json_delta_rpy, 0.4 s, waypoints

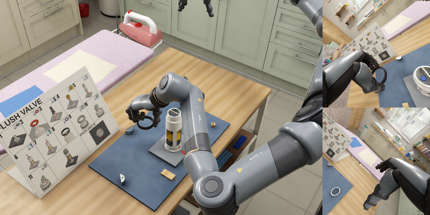R 586 -230 1302, 0 0 -100, 100 0 0, 96, tips 17 -13 122, 29 106 123, 6 107 125, -18 107 121. L 584 173 1088, 1 1 -100, -100 -3 -1, 53, tips 17 -11 124, 27 -80 125, 6 -81 125, -13 -41 60. Base. Camera 143 916 1940, 34 -65 -68, -89 -45 0

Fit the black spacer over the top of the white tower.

{"right": {"position": {"x": 0.2, "y": -0.4, "z": -0.3}}, "left": {"position": {"x": -44.6, "y": -86.0, "z": 10.6}, "rotation": {"roll": -0.2, "pitch": 0.2, "yaw": 1.0}, "grip": 0.40, "thumb": {"thumb_x": 1.0, "thumb_y": -6.0, "thumb_z": 0.0}, "index": {"index_x": 0.0, "index_y": 2.2, "index_z": -0.1}, "middle": {"middle_x": 0.0, "middle_y": 2.8, "middle_z": 0.0}, "ring": {"ring_x": 0.1, "ring_y": -0.5, "ring_z": 0.0}}}
